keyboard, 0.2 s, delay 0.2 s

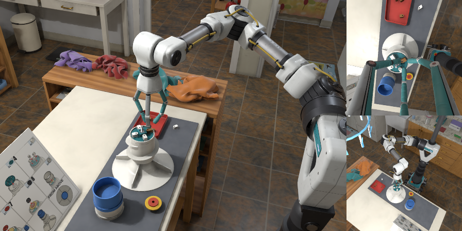R -55 749 878, 0 100 0, 82 0 -57, 23, tips 0 -18 199, 15 9 200, -16 9 199. Base. Camera 979, 2 63 77, 100 -4 0

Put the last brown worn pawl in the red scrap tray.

> f13 x1
